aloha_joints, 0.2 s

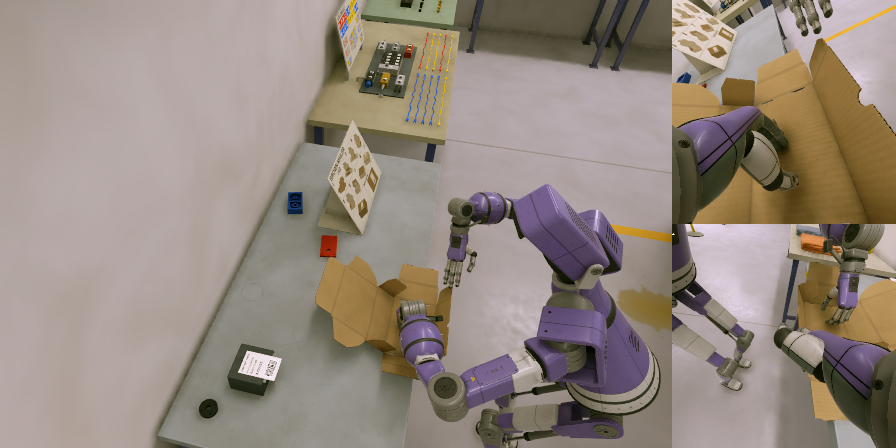R joints 73 55 -43 111 97 -96 -31, 372 -203 882, -35 -20 -92, 6 97 -23, 42, tips 56 91 68, 26 143 97, 4 153 103, -18 145 97. L joints 96 46 -84 105 76 -58 -2, 466 98 803, -15 15 -98, -47 86 21, 43, tips 15 -18 125, 21 -77 125, 4 -75 125, -12 -77 121. Torso joints 387. Base. Camera 327 1020 2202, 30 -64 -71, -90 -44 2
[1.676, 0.804, -1.471, 1.835, 1.321, -1.018, -0.037, 0.45, 0.015, -0.018, 0.125, 0.021, -0.077, 0.125, 0.004, -0.075, 0.125, -0.012, -0.077, 0.121, 1.273, 0.965, -0.751, 1.934, 1.700, -1.675, -0.535, 0.44, 0.056, 0.091, 0.068, 0.026, 0.143, 0.097, 0.004, 0.153, 0.103, -0.018, 0.145, 0.097, 0.387, 0.000, 0.000, 0.000]

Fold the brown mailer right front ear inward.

[1.669, 0.791, -1.482, 1.810, 1.325, -1.026, -0.044, 0.56, 0.014, -0.018, 0.125, 0.021, -0.084, 0.126, 0.003, -0.090, 0.128, -0.012, -0.077, 0.121, 1.166, 1.086, -0.721, 2.065, 1.727, -1.609, -0.481, 0.44, 0.055, 0.091, 0.068, 0.026, 0.144, 0.096, 0.004, 0.153, 0.102, -0.018, 0.144, 0.097, 0.386, 0.000, 0.000, 0.000]
